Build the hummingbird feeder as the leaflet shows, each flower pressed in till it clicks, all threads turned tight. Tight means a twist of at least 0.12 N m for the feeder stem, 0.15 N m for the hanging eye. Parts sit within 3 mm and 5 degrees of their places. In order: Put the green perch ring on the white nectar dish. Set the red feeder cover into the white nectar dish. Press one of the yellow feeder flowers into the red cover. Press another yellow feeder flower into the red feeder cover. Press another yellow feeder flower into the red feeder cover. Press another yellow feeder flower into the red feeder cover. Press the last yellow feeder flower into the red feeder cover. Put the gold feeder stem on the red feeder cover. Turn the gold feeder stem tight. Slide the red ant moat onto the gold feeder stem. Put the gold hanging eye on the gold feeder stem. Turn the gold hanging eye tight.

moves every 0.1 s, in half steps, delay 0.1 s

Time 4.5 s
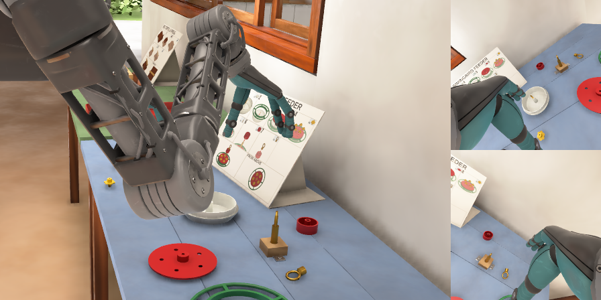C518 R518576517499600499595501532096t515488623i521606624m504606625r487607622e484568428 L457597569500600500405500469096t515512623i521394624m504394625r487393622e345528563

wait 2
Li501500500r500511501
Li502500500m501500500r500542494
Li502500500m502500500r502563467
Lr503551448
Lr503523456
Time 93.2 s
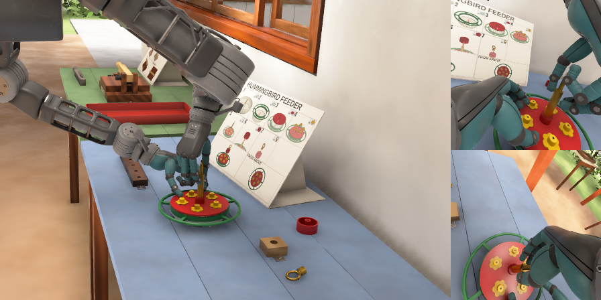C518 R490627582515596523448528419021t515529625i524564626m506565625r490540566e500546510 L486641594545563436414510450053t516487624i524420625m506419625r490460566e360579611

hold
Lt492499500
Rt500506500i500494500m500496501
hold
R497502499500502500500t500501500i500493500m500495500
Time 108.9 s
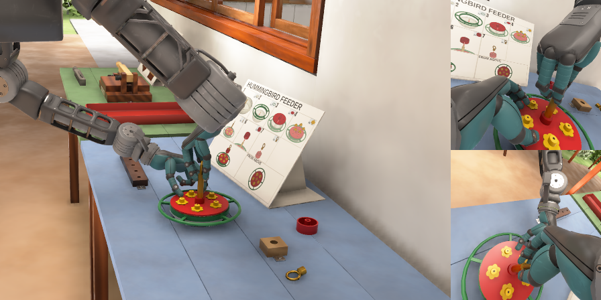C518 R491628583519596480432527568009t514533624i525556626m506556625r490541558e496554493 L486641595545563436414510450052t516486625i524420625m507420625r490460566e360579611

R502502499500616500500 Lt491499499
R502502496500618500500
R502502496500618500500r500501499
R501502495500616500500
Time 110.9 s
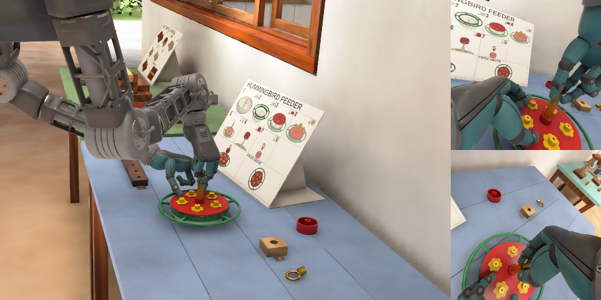C518 R491628582484596522556528422009t514532624i524556626m506555624r490543556e453578506 L486640595545563436414510450052t516487625i524420625m506420625r490460566e360579611

Rt503510497i498494498m500498499
R496502500500498500500t501504499i499498499m500499499
R497502502500488500500t500499500i500501500m500501500
R499500503500448500500t500497500i500503500m500503500
R502500503500406500500t500495500i500504500m500505500
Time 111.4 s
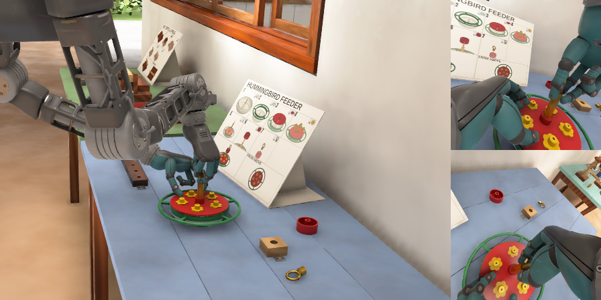C518 R491628582483596521561527426011t515531625i525558626m506555624r490543556e453578505 L486640595545563436414510450052t516486625i524420625m506420625r490460566e360579611

R503500505498384501500i500507499m500509501r500498504e567486436
R500502504498380501500t501500500i499506499r500499505
R499500505500378500500t500502500i499503500r500499505 Lm498503500
R496500505500378500500t500502500m500501500r500499506e567468445 Lt492501498
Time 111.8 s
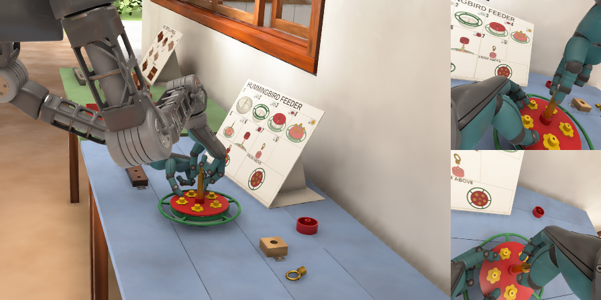C518 R491628583473596502596527492022t515528624i524565625m506564625r490541560e464575495 L486640595545563436414510450052t516487625i524420625m506420625r490460566e360579611

R496500505500378500500t500501500i500499500r500499505
R496500505500378500500 Lm498503501
R493500504499378503500r500500502
R493500504499378503500 Lt491500500
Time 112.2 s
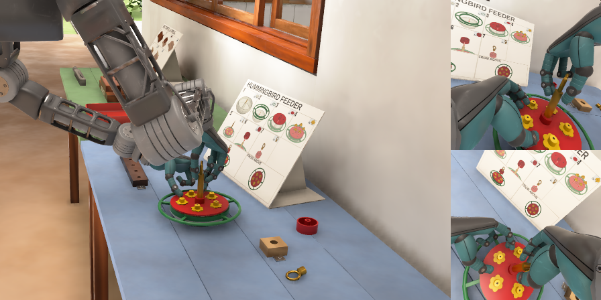C518 R491628583481596480568527568021t515529624i524564625m506564625r490540565e478568485 L486641595545563436414510450052t516487623i524420625m507420625r490460566e360579611

R493500504500378500500 Lt491501500m497503501
R491500501500378500500
R492502498498380501500 Lt491500500
R492502498499380503500
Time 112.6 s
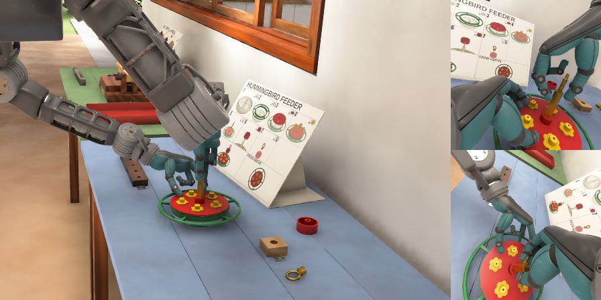C518 R491628583503596472493528596020t515529624i524564625m506564625r490540566e489560485 L486641595545563437414510449052t516487624i524420625m507420625r490460566e360579611

R492500498499378503500
R492500498499378503500
R492500495498378501500 Lm496503501
R493500492498378501500
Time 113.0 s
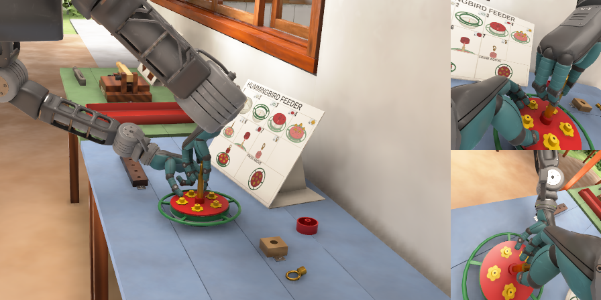C518 R491628583521596481430528566020t515529624i524564625m506564625r490540566e496554492 L486641595545563436414510450052t516487624i524420625m507420625r490460566e360579611

R494500494498378501500 Lm496502501
R496500493498378501500 Lt491500500
R498502492499378498500
R499502491499378498500e512474547
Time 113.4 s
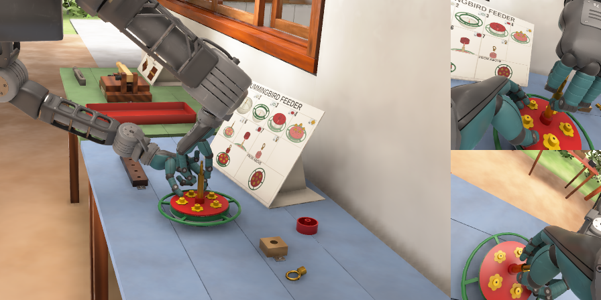C518 R490628583527596506406528480020t515529624i524564625m506564625r490540566e498550503 L486640595545563436414510450052t516486625i524420625m506420625r490460566e360579611

R499500494497378499500
R502500496497378499500
R502502496497378499500 Lt491501499
R502502496498386501500
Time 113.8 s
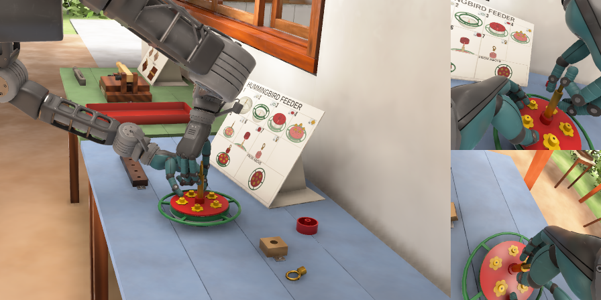C518 R490628582513596524454528416021t515529625i524564625m506564625r490540566e500545511 L486640595545563436414510450051t516486625i524420625m506420626r490460566e360579611

R501500497500426500500
R500500496500470500500
Lt491501499
hold
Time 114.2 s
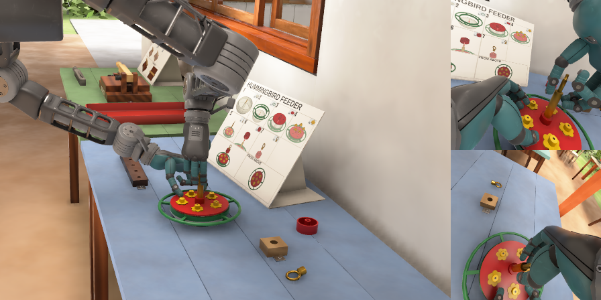C518 R490628582501596528495528404021t515529625i524564625m506564625r490540566e502541513 L486640595545563436414510450052t516487625i524420625m506420625r490460566e360579611

Rt500506500i500495500m500495500
R497500499500502500500
R497500499500504500500i500495500m500495500 Lm497501500
Rt500499500i500495500m500495500
R496502498500504500500i500499500m500495500
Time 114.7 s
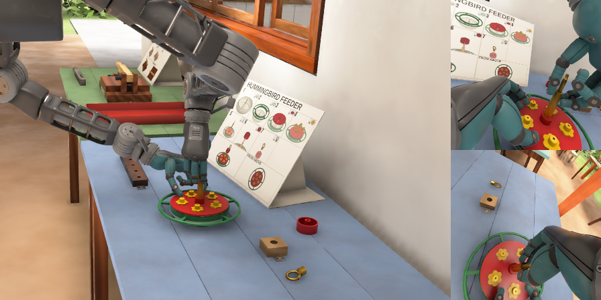C518 R491628582502596528494528404013t515532625i524560626m506560625r490540566e502541513 L486640595545563436414511450052t516487624i524420625m506420625r490460566e360579611

R496502498500504500500m500495500
R497502499500506500500m500495500
R497502499500514500500t501507498i499496499m500498499
R497502499500528500500t501515496i499492498m500496497r500500498 Lt491502499m497502501
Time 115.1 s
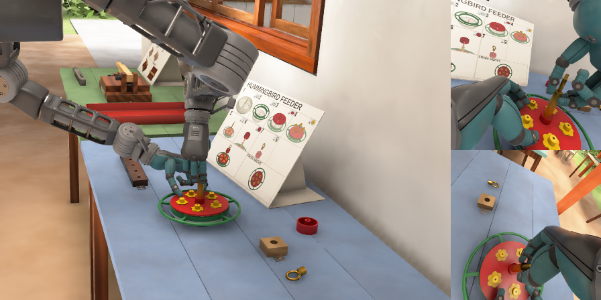C518 R490628582503596528491528404012t515530625i524559626m506555626r490540566e502542513 L486641595545563436414510450052t516486624i524420625m506419625r490460566e360579611

R496502500501560502500t502522493i498489497m500492495r500500497
R494500501501592502500t502518495i498492497m500492496e493516488
R494502501501608502500t503517494i498491496m499491495r500500497 Lt491502500
R495502503500612500500t504520493i498490496r500500497
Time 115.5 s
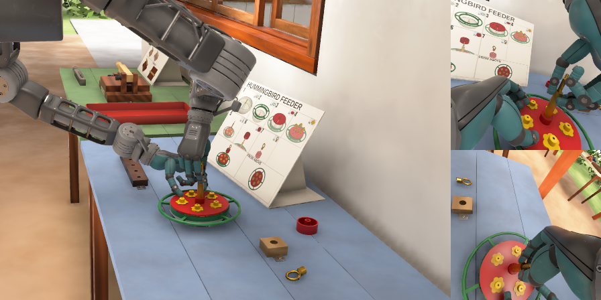C518 R490628582513596524455528415009t513533624i524557626m507555625r490540564e500544511 L486641595545563436414510450052t516487624i524420625m506420625r490460566e360579611

R497502502500612500500t504522492i498489496m499489494
R497500502501612502500t505523492r500500497 Lm497501501
R497500502503612501500i497488496m500492496
R498500501503614501500i497488495r500501497e496516451
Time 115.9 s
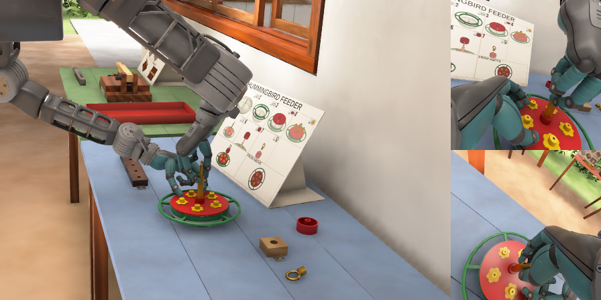C518 R490628583526596508408527472007t513534624i524558625m506553624r490540560e498549506 L486641595545563436414510450052t516487624i524420625m506420625r490460566e360579611

R498502501500614500500
R498502501500612500500
R498502501501612502500t505521492i497487495r500501499
R500502500503612501500
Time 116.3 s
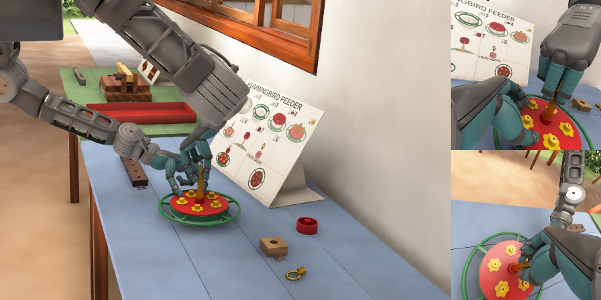C518 R491628583524596486416528546006t514534624i524558625m506553624r490541557e497552496 L486641595545563436414510450052t516487624i524420625m506420625r490460566e360579611

R499502498502612499500
R499500498502612499500r500501499
R499500498501612502500
R499500498501606502500
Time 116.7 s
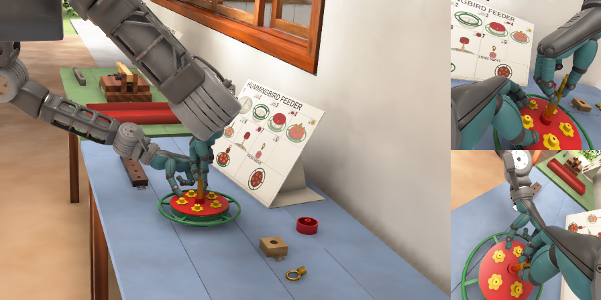C518 R491628583510596474464528589006t514534624i524558625m506553624r490542557e493557487 L486640595545563436414510450052t516487625i524420625m506420625r490460566e360579611

R497500499502570499500 Lm497500501
hold
Rt506521492i497486495
hold
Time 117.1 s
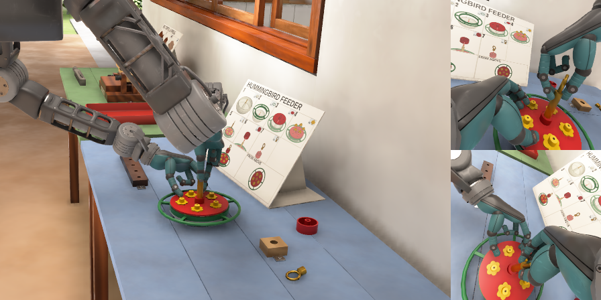C518 R491628583494596473522527594006t514534624i524558625m506553624r490543556e488561483 L486640595545563436414510450052t516487625i524420625m506420625r490460566e360579611

R496500500500506500500
R495502499498542501500
R496502498498584501500i496486494m500494497
R498502497501606502500t507521492m500497499e453536507
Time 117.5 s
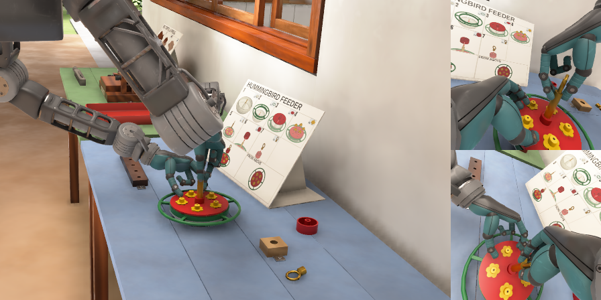C518 R492628583489596474538528588004t513535624i525558626m506551623r490543556e486562483 L486640595545563436414510450052t516487624i524420625m506420625r490460566e360579611

R497502495503604501500 Lm497499501
R496500498500570500500
Rt509522492i496486494
R496502500
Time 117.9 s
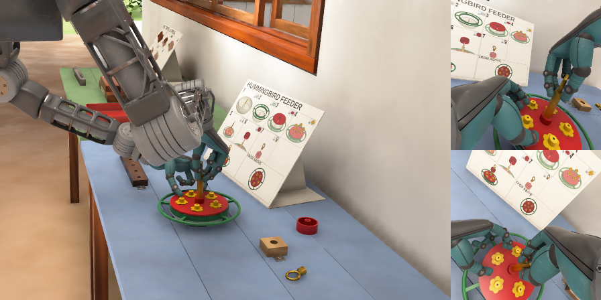C518 R491628583476596485581528552005t512535624i525558625m506552623r490543556e477569485 L486641595544563436414510450052t516487624i524420625m506420625r490460566e360579611

hold
R496502500500506500500
R496502498500538500500t510521492i496485494
R496502498500574500500
R495502496500596500500t512521492e451528539
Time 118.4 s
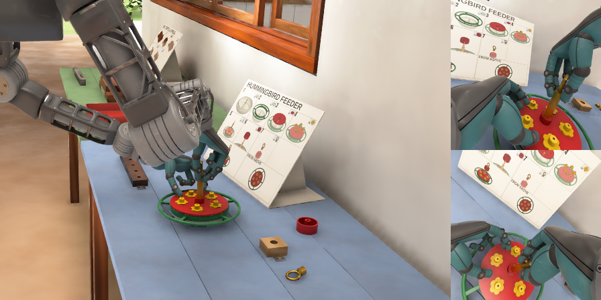C518 R491628582475596488586528543004t512536624i525557625m506552624r490543556e475570486 L486641595544563436414510450052t516487624i524420625m506420625r490460566e360579611

R495502496500594500500 Lm497499502
R496502498500562500500t514521491i495485493
hold
Lt492503499
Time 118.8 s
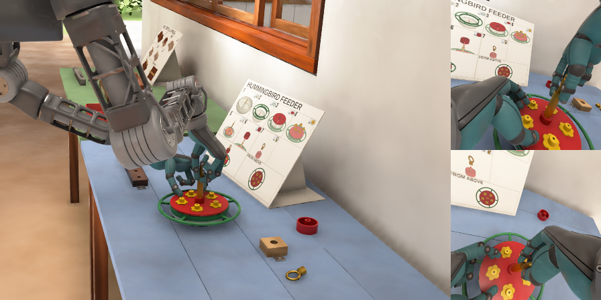C518 R491628582473596504596528490002t509537623i525557625m506551624r490543556e467574492 L486640595545563436414510450052t516486625i524420625m506420625r490460566e360579611

Rt517520492i496484493
Rt513515495i497488495m500498499
R497500499t504505499i499496499m500499500
R497498499t500499500i499501500m500502500
R497486499t500497500i500503500m500504500
R497470499500498500500t500495500i500505500m500506500 Lm498499501
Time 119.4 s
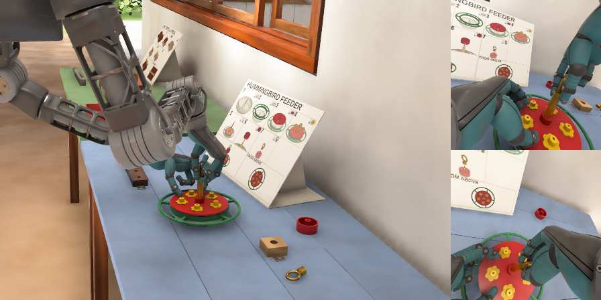C518 R491628582473596504595527488004t509536623i525559626m506551624r490543556e466575492 L486641595545563437414511450052t516487624i524420625m506420626r490460566e360579611

R497442499501492497500t503482500i501516499m500522501r500498504
R502426496501482495500t504472501i499526500m500530501r500497506
R528432492502474492500t504472501i499527500m500529502r500497507 Lm497499501
R560454487502468492500t503482501m500521501r500499506e552474471
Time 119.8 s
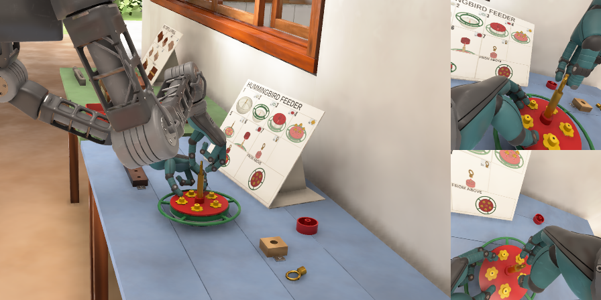C518 R491620582474597504596526491028t511525623i526570625m506566624r490542558e468574492 L486641595545563437414510450052t516486624i524420625m507419625r490460566e360579611

R582482485502466492500i499507500
R592508482504466491500
R592534482504468491500
R592546482504468491500r500500501
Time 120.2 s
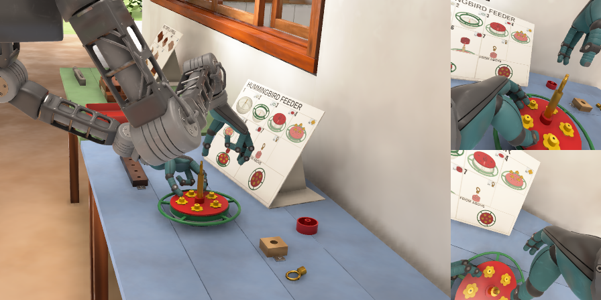C518 R507613580481598500597519516076t514502625i524592626m506592626r490540565e478568485 L486641595545563436414510450052t516486624i524420625m507419625r490460566e360579611

R588552484504468491500
R587554482504468488500 Lt491502500
R587554482504468488500 Lm496499501
R587554482504466491500
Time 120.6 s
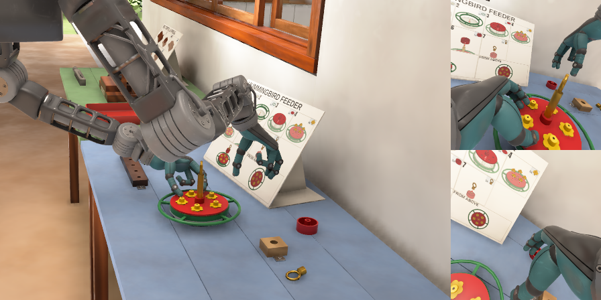C518 R525622576487599499592512538076t514502625i524592626m506593626r490540566e483564480 L486641595545563436414510450052t516486624i524420625m507419625r490460566e360579611

R586554480504466491500 Lt491503500
R587554482505468490500e528476508
R586556483505468490500
R583552483504468491500
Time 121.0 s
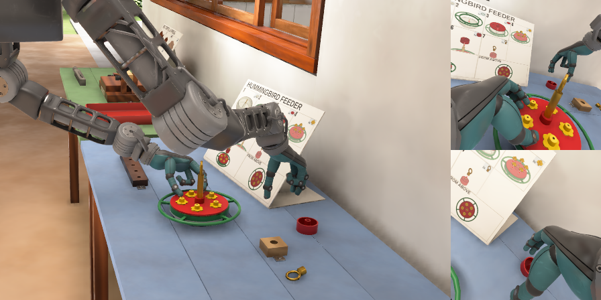C518 R542632574494600499582506557076t514502625i524592626m506593626r490540566e489560480 L486641595545563436414510450052t516486624i524420625m506419625r490460566e360579611

R562540486502474492500
R538526489502482492500 Lm497500500
R516514495502490496500 Lt492504499
R507510496502494499500
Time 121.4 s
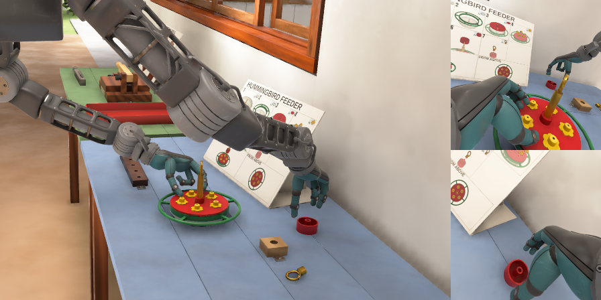C518 R558641571500600501568499573076t514502625i524592626m506593626r490540566e493556485 L486640595544563436414510450052t516486625i524420625m506419625r490460566e360579611

Lm497500501
hold
Lm497500501
hold
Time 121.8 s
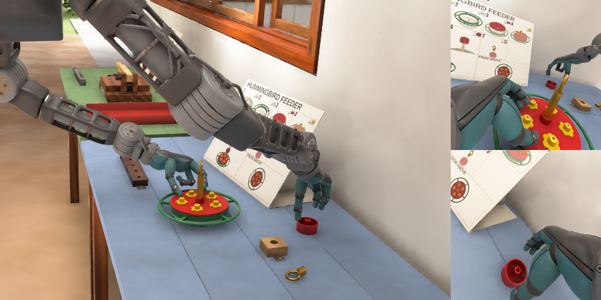C518 R559642571501600502566498575076t514502625i524592626m506593626r490540566e494555486 L486641595544563436414510450052t516486624i524420625m506419625r490460566e360579612

hold
hold
Lm497500502
R498502497
hold
Lm497500501
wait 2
R497516499t501503500i500496500m500495500 Lt492503500
R497532502
R497538502t500503500m500495500
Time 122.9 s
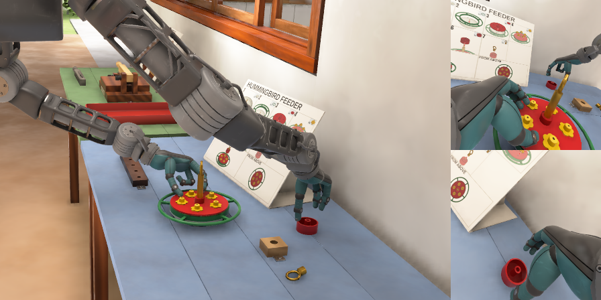C518 R559643570501600501567498575074t515502625i524591626m506592626r490540566e494556487 L486641595545563436414510450052t516487624i524420625m506420625r490460566e360579611

R498534501499500498500t500503500i500496500m500495500
R499528498t500503500m500495500
R496520500t500503500i500496500m500495500
Rt500503500i500496500m500495500
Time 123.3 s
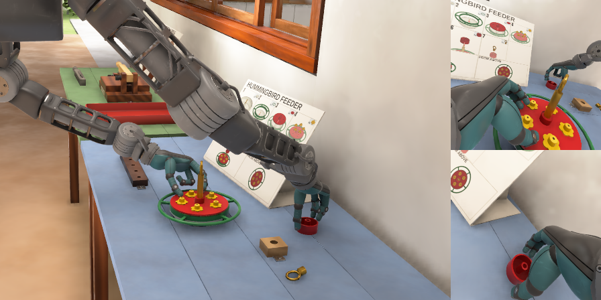C518 R559649571502600501566498575064t515506625i524586626m506585626r490540566e492557492 L486641595545563436414510450052t516486624i524420625m506420625r490460566e360579611

Rt500503500i500496500m500495500
R498502497t500504500i500496500m500495500
Ri500495500m500494500
Rt500504500i500495500m500494500 Lt492504500
